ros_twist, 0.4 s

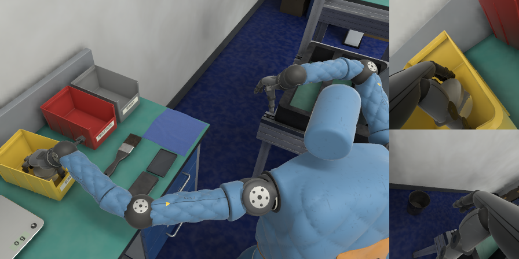R 530 17 139, 0 0 -100, 100 0 0, 96, tips 17 -13 122, 29 106 123, 6 107 125, -18 107 121. L 499 854 33, 10 12 -99, -58 -80 -16, 96, tips 17 12 122, 29 -105 124, 6 -106 125, -18 -107 121. Camera -278 590 978, 64 -23 -73, -30 -95 3

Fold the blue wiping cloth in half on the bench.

right_twist: {linear: {x: 0.010, y: 0.039, z: -0.001}, angular: {x: 0.03, y: -0.09, z: 0.15}}
right_gripper: {position: 0.085}
right_thumb: {thumb_x: 0.000, thumb_y: 0.025, thumb_z: 0.005}
right_index: {index_x: -0.002, index_y: -0.027, index_z: 0.002}
right_middle: {middle_x: 0.000, middle_y: -0.027, middle_z: 0.000}
right_ring: {ring_x: 0.002, ring_y: -0.027, ring_z: 0.000}
left_twist: {linear: {x: -0.002, y: -0.002, z: 0.045}, angular: {x: 0.00, y: 0.00, z: 0.00}}
left_gripper: {position: 0.096}
left_thumb: {thumb_x: 0.000, thumb_y: 0.000, thumb_z: 0.000}
left_index: {index_x: 0.000, index_y: 0.000, index_z: 0.000}
left_middle: {middle_x: 0.000, middle_y: 0.000, middle_z: 0.000}
left_ring: {ring_x: 0.000, ring_y: 0.000, ring_z: 0.000}
